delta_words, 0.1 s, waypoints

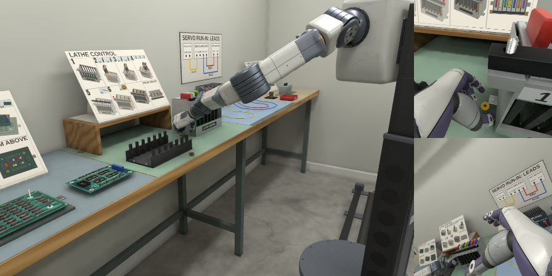R 505 -17 1576, -78 23 -58, -62 -32 72, 96, tips 15 -12 123, 21 106 124, 4 106 125, -13 107 122, -28 104 102. L -109 361 1296, 3 81 59, 100 0 -5, 30, tips 15 -16 124, 15 -77 125, 6 -44 75, -10 -40 66, -21 -39 59. Base. Camera 1216, 0 29 96, 100 1 0

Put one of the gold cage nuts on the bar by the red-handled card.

R down 1 tipaway 0t500500500 L down 5 close 4t500495500i500504500m500500500r500500500l499500500 B500500500
